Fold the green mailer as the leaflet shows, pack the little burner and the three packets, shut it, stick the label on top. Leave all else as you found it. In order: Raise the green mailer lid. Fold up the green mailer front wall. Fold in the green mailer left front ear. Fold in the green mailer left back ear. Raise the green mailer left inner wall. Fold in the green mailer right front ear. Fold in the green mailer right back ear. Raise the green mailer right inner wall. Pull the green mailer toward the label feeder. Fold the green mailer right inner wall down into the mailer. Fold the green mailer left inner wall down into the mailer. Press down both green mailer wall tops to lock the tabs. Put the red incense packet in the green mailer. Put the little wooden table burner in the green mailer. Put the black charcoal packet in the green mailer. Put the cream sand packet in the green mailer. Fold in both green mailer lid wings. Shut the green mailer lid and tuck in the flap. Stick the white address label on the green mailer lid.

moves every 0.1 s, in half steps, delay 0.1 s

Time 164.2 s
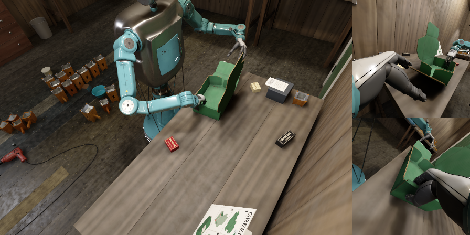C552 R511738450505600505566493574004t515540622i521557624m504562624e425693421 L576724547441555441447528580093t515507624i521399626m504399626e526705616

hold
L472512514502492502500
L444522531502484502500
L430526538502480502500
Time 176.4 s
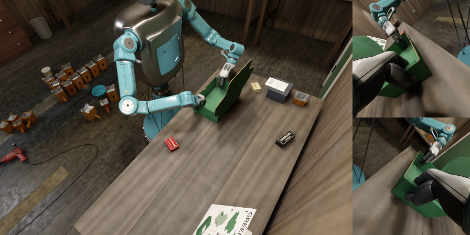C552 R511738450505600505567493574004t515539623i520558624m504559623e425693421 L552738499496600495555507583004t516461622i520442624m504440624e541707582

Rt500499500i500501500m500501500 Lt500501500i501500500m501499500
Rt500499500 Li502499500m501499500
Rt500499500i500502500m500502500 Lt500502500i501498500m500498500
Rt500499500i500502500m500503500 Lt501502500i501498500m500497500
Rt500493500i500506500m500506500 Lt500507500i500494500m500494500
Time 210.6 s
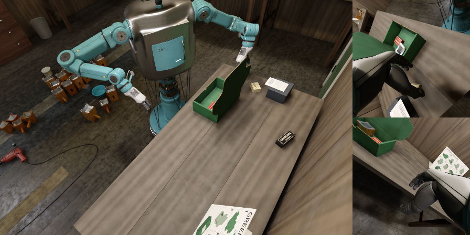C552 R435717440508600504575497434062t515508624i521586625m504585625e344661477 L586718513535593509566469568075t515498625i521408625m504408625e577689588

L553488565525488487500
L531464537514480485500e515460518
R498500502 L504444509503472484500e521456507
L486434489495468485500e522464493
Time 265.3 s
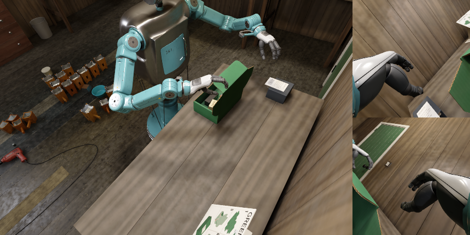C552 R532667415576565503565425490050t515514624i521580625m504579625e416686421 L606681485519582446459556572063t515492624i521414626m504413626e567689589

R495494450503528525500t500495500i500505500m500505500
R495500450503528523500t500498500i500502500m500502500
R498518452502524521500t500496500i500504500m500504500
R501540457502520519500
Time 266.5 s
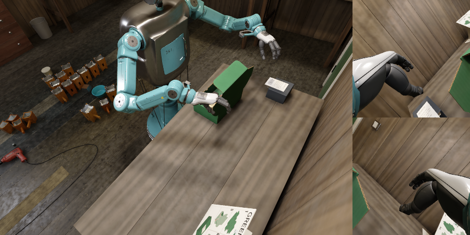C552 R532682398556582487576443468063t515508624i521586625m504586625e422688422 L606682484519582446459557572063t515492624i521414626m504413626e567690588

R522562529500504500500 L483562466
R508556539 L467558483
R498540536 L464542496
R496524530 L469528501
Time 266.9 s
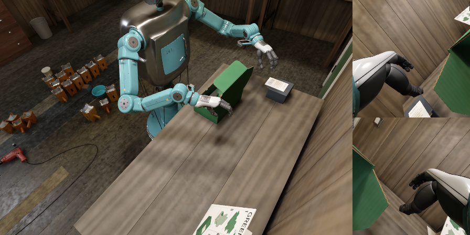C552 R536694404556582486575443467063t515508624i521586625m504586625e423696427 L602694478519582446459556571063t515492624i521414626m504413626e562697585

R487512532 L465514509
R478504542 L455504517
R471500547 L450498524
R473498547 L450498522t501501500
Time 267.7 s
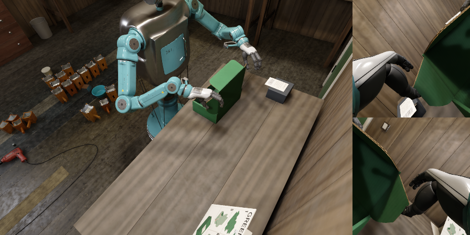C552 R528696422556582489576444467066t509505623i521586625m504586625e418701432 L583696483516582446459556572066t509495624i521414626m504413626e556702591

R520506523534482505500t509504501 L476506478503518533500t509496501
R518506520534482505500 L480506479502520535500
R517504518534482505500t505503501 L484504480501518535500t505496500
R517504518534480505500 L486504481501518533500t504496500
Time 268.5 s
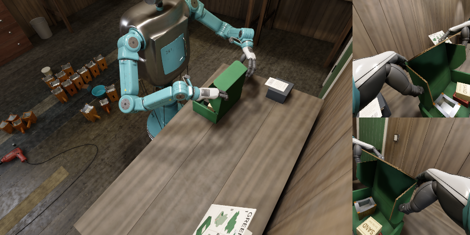C552 R535698433546580539588465468063t517508625i521586625m504586625e424696427 L573698476466580450460535585063t517492624i521414626m504413626e562697584

R479510522499486467500 L475510521468512497500t500499500
R470514524496488464500 L474512525467512493500
R470518524495488466500t500501499 L474518527467514491500
R470522524493486466500i501500500 L474522527465514490500
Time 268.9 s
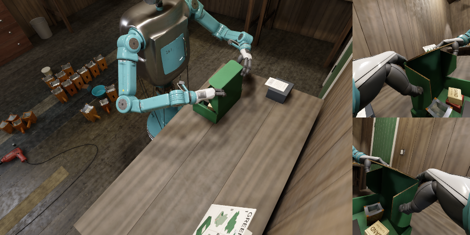C552 R532699438557568547582447477063t516508625i521586625m504586625e417700432 L568699479460568439469553579062t516492624i521414626m504413626e555703590

R473524523493484466500t499500499 L476524525465516490500
R473526523491482467500t499500500 L476526525468518489500t500501500
R475528521489482467500 L476528523470518487500
R475530521488480469500 L475532521470518485500
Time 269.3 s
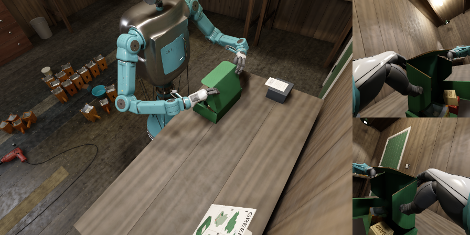C552 R526703443567555550568428489064t515508624i522587625m504586625e413709443 L563703484457555428482573566063t516491624i521414626m504413626e544711592

R477532520486480470500 L477534520471520483500
R480534518484480470500i499497501 L478536518471520481500
R482536517484482470500 L480536516473520482500
R484534515483482474500 L482534515475520482500
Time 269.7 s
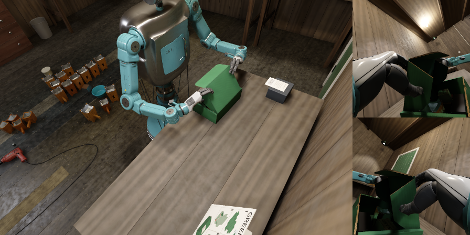C552 R520710447571543556548412507064t515508624i521587626m504586625e418717454 L558710489453543423502588548063t515492624i521414626m504413626e535717586

R492522510489488483500t501500501i500497500 L488522508485512486500
L494510501495506495500
R500502502i500497499
hold
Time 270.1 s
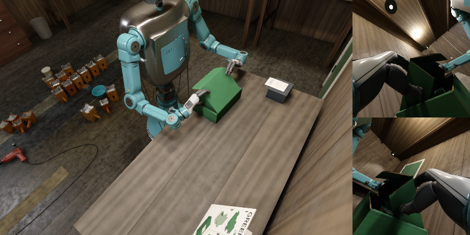C552 R518714449571539558538409515063t515507625i521585626m504586625e420717455 L556714490450539423511591539063t515492624i521414626m504413626e535717584

R498498500498500502500t501499500i500500499m500502500
R487486501488496508500t501498500i501501500
R477474503478490516500t501497500i501503500m500503500
R477470503479492522500t502497500i501503500
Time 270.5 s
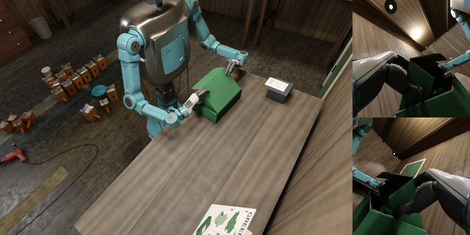C552 R517712449568545557541411521066t515505625i521586625m504587625e416715451 L556714490450539423511591539064t515492624i521414626m504413626e535717584

R481474502488496528500t501498500i500504500m500502500 L500500500t500500501
R489482502497502532500t500499500
R496488501505506534500m500501500
R498490500509508533500m500501500
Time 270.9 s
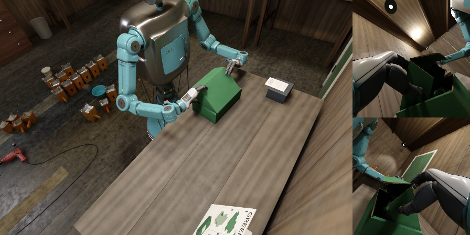C552 R513708450557561554556422529071t516504625i521590625m504589625e412710445 L556714490450539423511591539064t515492625i521414626m504413626e535717584

R500494498509508533500t499499500m500501500
R502496498511508533500m500501500 Lt500500499i500501499
R502496500511510533500i500501500m500501500
R502496500511510533500
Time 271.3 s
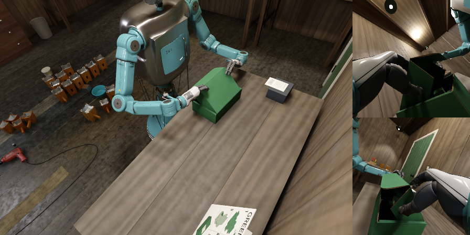C552 R513707450542571556577439519073t515503625i521590625m504590625e409703436 L556714490450539423511591539063t515492625i521414625m504413626e535717584

R502496500511510533500t500499500m500501500e501468467 Li501501500
R502496498512510531500
R502498498514510532500i500501500m500501500
R502498500513510534500m500501500
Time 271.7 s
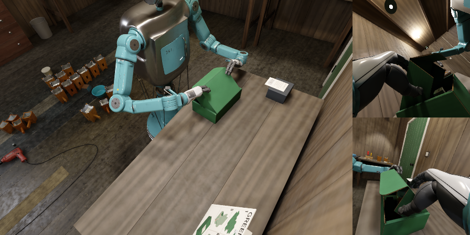C552 R512707450528575560591459509074t515502625i521591625m504591625e410697430 L556714490450539423511591539064t515492624i521414625m504413626e535717584

R504496501513510534500t500499500i500501500m500502500
R502496500514510532500i500501500m500501500 Li500502501
R502496500514510532500t500499500i500502500m500502500
R502496502514510532500t500499500m500501500
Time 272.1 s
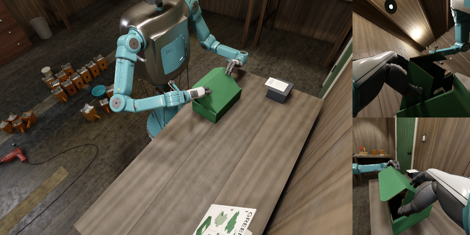C552 R512706450515574565598482499077t515501625i521592625m504593625e414693426 L556714490450539423511591539063t515492624i521414625m504413626e535717584

R500494502516512530500t500498500i500502500m500502500
R497490503518512529500
R497490505519514527500t500497500i500502500m500503500
R497488512522516523500i500502500 Li500502500
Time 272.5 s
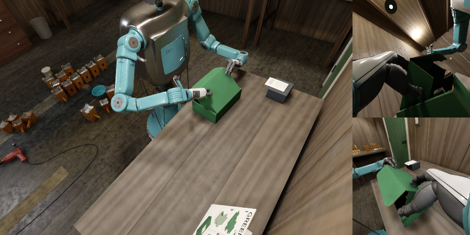C552 R512704451505569572600502491080t515499625i521594625m504595625e416691424 L556714490450539423511591539064t515492624i521414626m504413626e535717584

R500488518521520517500t500499500i500499500m500499500
R510494531513524507500t500505500i500496500m500497500
R519502543505528497500t501509501i500493501m500495500
R521504544500526490500t501511501i500492501m500495500
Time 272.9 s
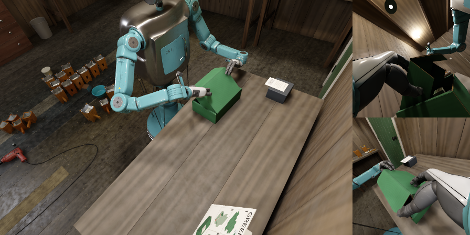C552 R514702456511560579595516475080t515500625i521593625m504596625e414691425 L556714490449539423511591539064t515493624i521415626m504413626e535717584

R517504534498520489500t500498499i500502500m500498500 Lt500498501i500500499
R510502521m500498500 Li500499500
R504502509
R502502502500500500500
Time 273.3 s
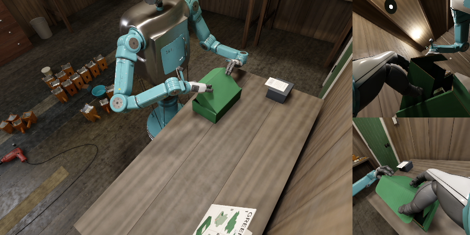C552 R517702462524559577592510463078t515501624i521593626m504595625e413694427 L556714490450539423511591539064t515493625i521415625m504413626e535717584

Lt500497500
Rm499498501
R500502502498498500500t500502501m499499501 L500498498502500498500
R503506505489496494500i500499500m499497501 L508484500510506490500
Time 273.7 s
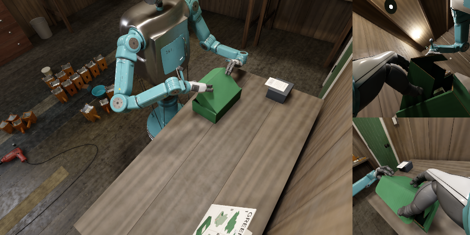C552 R517702462524559577592510463079t515500624i521593625m505594625e413694427 L556714490450539423511591539064t515493625i521415626m504413626e535717584

R505512507476494489500t500503500i500498500m500499500 L516466500520512482500
R507514508470492485500t500504500 L523458499525514479500t500497500
R507514508469492485500t500507500i500497500m500498500 L521460498525514479500t500500499
R506510510469492485500 L520466492527514479500
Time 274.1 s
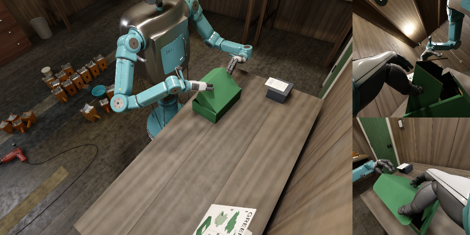C552 R518705463527570567594495467074t515503625i521592625m504594625e413695428 L559708491450557435526582551061t515491625i521415626m504413626e548710584

R504508511469492485500 L520474484527512479500t500502500
R504506511469492483500 L520492465527512479500
R502506511469494483500t500505500i500496500m500496500 L517508449529510480500
R502504511469494485500m500496500 L514516437529508480500
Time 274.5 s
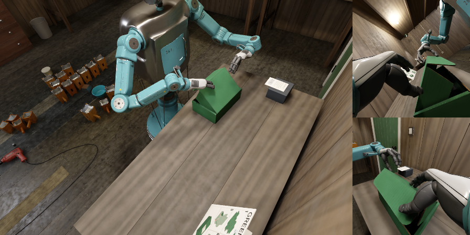C552 R519707464533580551594477475069t516507625i521590625m504592625e413696429 L563705486455576453543565563063t515492625i521415626m504413626e560700575

R502504511469494485500i500495500m500496500 L514520436529508480500
R501504513469496485500t499505500i500495500m500496500 L514522436529508480500
R501506513469496485500t499505500i500495500 L515522434529508480500
R504506511469496485500t499505500m500497500 L511526433529508480500
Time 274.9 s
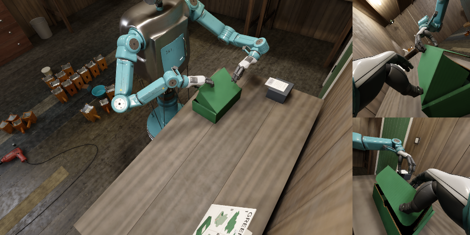C552 R520708466541585532591461486062t516510625i521587625m504587625e412699432 L567710473464590474555543572063t515492625i521415626m504414626e565690557

R506506510467496484500t499505499i500495500 L504530433527508481500
R508508508466498486500t499505499i500495500m500497499 L489542440517504487500
R511510506468500489500 L473556447508502493500
R509520506477500491500t499502500i501498500m500499500 L463566455
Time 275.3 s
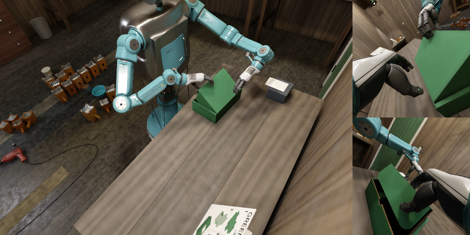C552 R521709467550586512586450498056t517513624i520583625m504584625e412703436 L566718460473596491562525574063t515492625i521415626m504413626e561682540

R505534503485500495500t499500500 L463566463
R499542504491498494500i501500500 L469560475
R494542507493498492500t499499500 L478550487
R495530505i500501500 L489530495
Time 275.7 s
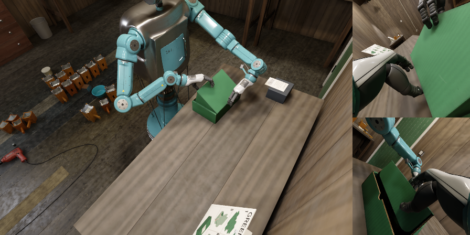C552 R522714468554584504584446504056t516512624i521583625m504584625e410706439 L560730454473596491562524574063t515492625i521415626m504413626e556684535

L496512501
R501504496500500500500 Li501499500
Rt499500500
hold
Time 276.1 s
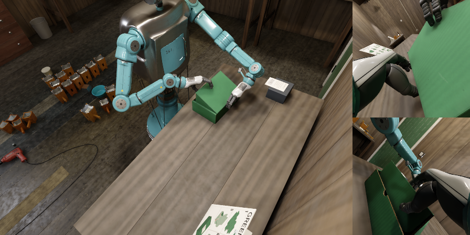C552 R521717468556583502582444505058t517511624i521584625m504584625e407707442 L559733453474596491562524574063t515492625i521414626m504413626e555685534

R500504498502500502500m500501500
R494506507507502514500
R487510513513504525500
R484520515515504526500t498500500 Lt501500499i501500499
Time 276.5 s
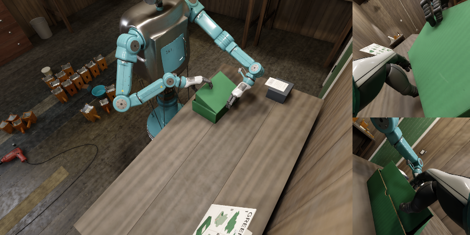C552 R520719470549587505587451501060t516511624i521586625m504585625e409707441 L559734453474596491562524574064t515492625i521414626m504413626e555685534

R487532513513504523500
R494542509508502518500t499496500i500499500m500501500
R499544504505502513500
R500538500505502507500t500497500 Lt500500501i500500501
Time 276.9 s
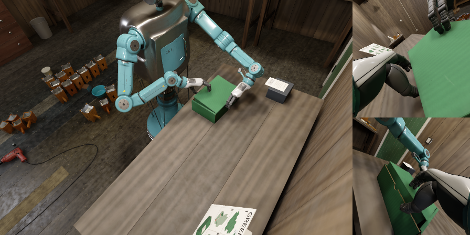C552 R517726472537592511593463496062t515509624i521585625m504586625e411708442 L558734453474596491562524574063t516492624i521414625m504413626e555685534

R500530498503500505500
R500518498
Li500501500
Rm500500501
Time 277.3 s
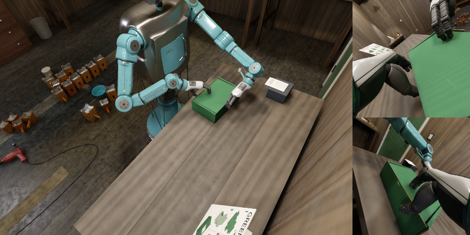C552 R517729472536593512593464496063t515508624i521585625m504586624e410708442 L558734453474596491562524574063t515492625i521414625m504413626e555685534

hold
R499504496m499499502 L502498500
R492480482e495480474 L515482505
R484454462e491460455 L528464510
R487438448m500499500 L534456514
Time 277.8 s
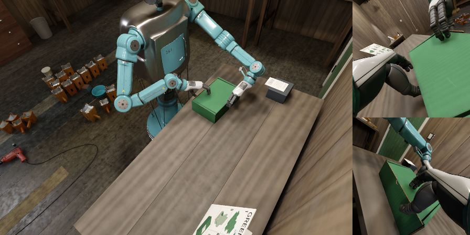C552 R516725468535593512594465496063t515508624i521585625m504586626e409704438 L561730454474596491562524574063t515492625i521414625m504413626e556684535

R492442441500498500500 L531456515
R493450439496486499500 L526454520
R490458444494476499500 L522452523
R487466456492470498500 L517454526
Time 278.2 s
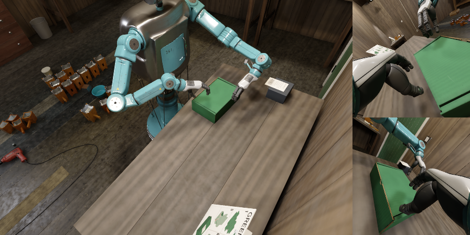C552 R514714456534593513593465505063t515508624i521585625m504585626e406690426 L567720458474596491562524574063t515492625i521414625m504413626e561681538

R485472464492466498500 L514454528
R485474468492466500500 L514452530e524492532
R485474468492466500500 L512452527
R486474470492466498500 L512452527
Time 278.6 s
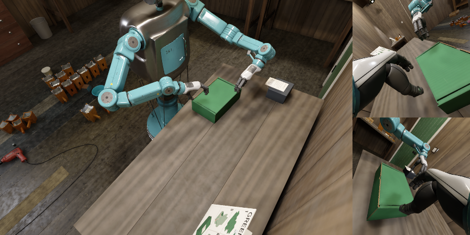C552 R511709449532594514590465527063t515508624i521585625m504585626e404679421 L570711464474596491562524574063t515492625i521414625m504413626e564680543

R486476470492468498500 L513456525
R491484484496480499500 L509472516
R497494495498492500500
R500500500500498500500
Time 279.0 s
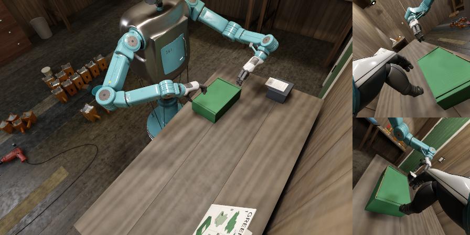C552 R508705444530594516583466544063t515508624i521585625m504585626e404674418 L572704468474596491562524574063t515492625i521414625m504413626e567678547

hold
hold
R490502500502506502500t500503500i500496500m500497499 L504502509494486499500t500499500i500503500m500503500
R480504496501512506500i500497500m500499499 L508502520488472499500i500501500m500501500
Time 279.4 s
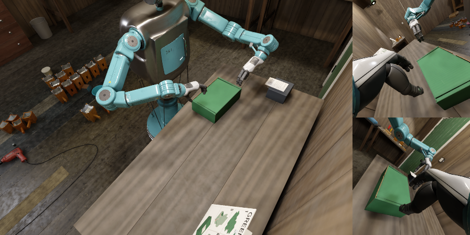C552 R508705444530594516584466543062t515508624i521585625m504585626e403674418 L572704468474596489560525576062t515492625i521415625m504414626e568680550

R477504495501514506500t500507500i500495500m500498499 L509500526484466500500t500495500i500504500m500502500
R477502495501514506500t500504500i500496500m500496500 L509500526484466500500t500497500i500504500m500504500
R477504495501512506500t500509500i500491500m500490500 L509502524484466500500t500492500i500505500m500505500
R477504493501512506500t500511500i500488500m500488500 L509502524484466500500t500495500i500505500m500507500
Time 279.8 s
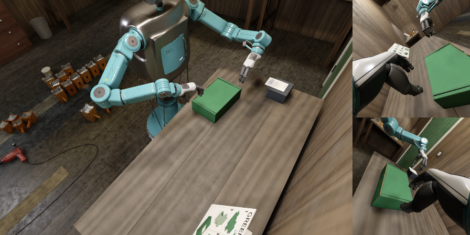C552 R503706443527595514589470534050t515514624i521578625m504580625e398670419 L574704473480594471539535585054t516488625i521420625m504418626e567690566

R477504493501514506500t500511500i500488500m500488500 L509502524484466500500t500491500i500505500
R477502495501514506500t500510500i500489500m500488500 L507502524484468500500t500495500i500505500m500506500
R477504495501514506500t500509500i500494500m500490500 L505504524484468500500i500505500m500506500
R477506493501514506500t500510500i500496500m500494500 L507504526484468500500t499496500i500505500m500506500
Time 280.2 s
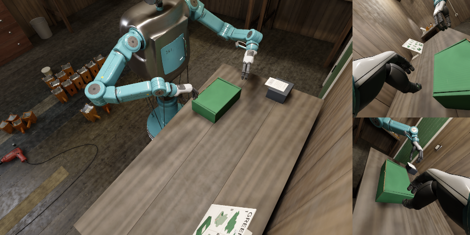C552 R498706441524596512593474526025t515526624i521566625m504566625e394667420 L576704477487590458520544588041t516481625i521425625m504424626e564695577

R477506491501514506500t500506500i500496500m500495500 L506504528482468500500t499496500i500505500m500506500
R477506493501512506500i500496500m500495500 L504504529482468500500t500495500i500505500m500505500
R477508493501512506500t500504500i500496500m500495500 L501504531480470500500t500498500i500501500m500501500
R477510491501514506500t500504500i500496500m500495500 L501504531480470500500t500494498i500504499m500502499
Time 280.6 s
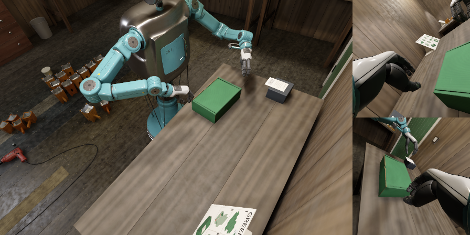C552 R492708440520597510596478515011t515533624i521560625m504558625e388661421 L577704484501582443497557582030t515476625i521431625m504431626e554703594

R477512491501514506500t500505500i500496500m500495500 L505506534478470499500t500497500i500502500m500501500
R477514491503514507500t500505500i500496500m500495500 L509508535476472499500t500496499i500503499m500502499
R476516489503514507500t500505500i500495500m500495500 L521510535476474499500t501493498i500504499m500503499
R478516489501512506500t500505500i500495500 L533510536475476501500t500501500i500499500m500501500
